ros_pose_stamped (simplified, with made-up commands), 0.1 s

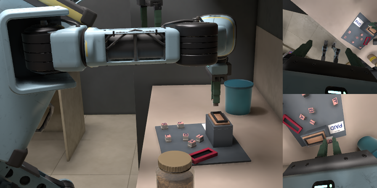R 593 -148 124, 0 0 -100, 37 93 0, 17. L 486 111 335, 0 0 -100, 0 -100 0, 110. Base. Camera -14 -1075 509, 34 89 -32, 93 -37 -4
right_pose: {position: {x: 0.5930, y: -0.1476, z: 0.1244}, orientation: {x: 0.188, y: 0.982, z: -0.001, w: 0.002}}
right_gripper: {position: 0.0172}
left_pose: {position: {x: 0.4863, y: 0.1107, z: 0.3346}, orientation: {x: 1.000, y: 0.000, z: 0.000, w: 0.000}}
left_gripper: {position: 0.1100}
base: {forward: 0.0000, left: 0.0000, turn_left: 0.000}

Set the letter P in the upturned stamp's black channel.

right_pose: {position: {x: 0.5858, y: -0.1700, z: 0.1255}, orientation: {x: 0.389, y: 0.921, z: 0.000, w: 0.002}}
right_gripper: {position: 0.0001}
left_pose: {position: {x: 0.4863, y: 0.1106, z: 0.3346}, orientation: {x: 1.000, y: 0.000, z: 0.000, w: 0.000}}
base: {forward: -0.0001, left: 0.0002, turn_left: 0.000}
